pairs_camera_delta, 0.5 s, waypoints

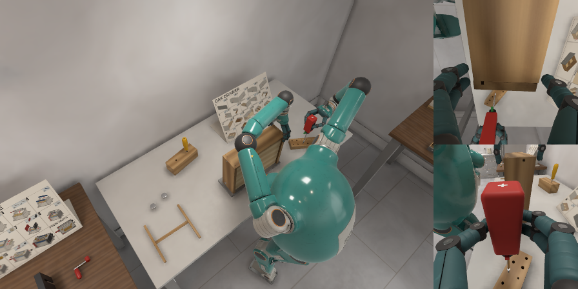R 526 -117 1559, -76 63 -15, -61 -63 48, 35, tips 0 -27 145, 12 25 146, -12 25 146. L 315 -70 1449, 2 59 80, -59 -64 49, 108, tips 0 63 145, 12 -62 147, -12 -62 147. Base. Camera 1403, -2 -60 -80

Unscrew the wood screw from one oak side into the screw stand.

R: position x=+0 y=+5 z=+6 grip=-14 thumb thumb_x=+0 thumb_y=+42 thumb_z=-23 index index_x=+0 index_y=-35 index_z=-16 middle middle_x=+0 middle_y=-37 middle_z=-19 | L: position x=+0 y=+0 z=+0 grip=+1 thumb thumb_x=+0 thumb_y=+1 thumb_z=+0 index index_x=+0 index_y=+0 index_z=+0 middle middle_x=+0 middle_y=-1 middle_z=+0
